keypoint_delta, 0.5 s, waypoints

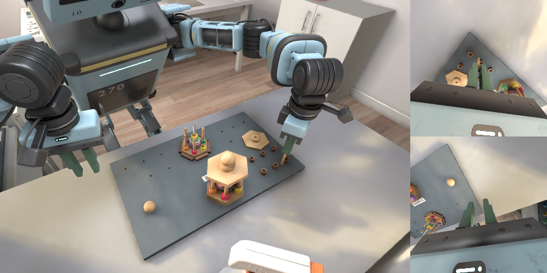R -237 365 275, 0 100 0, -95 0 -31, 21. L 219 436 395, 0 100 0, -53 0 -85, 6. Base. Camera 531, 0 71 71, 100 -1 0

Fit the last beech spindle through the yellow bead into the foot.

R500500500 L311472547502500504497500495 B500500500
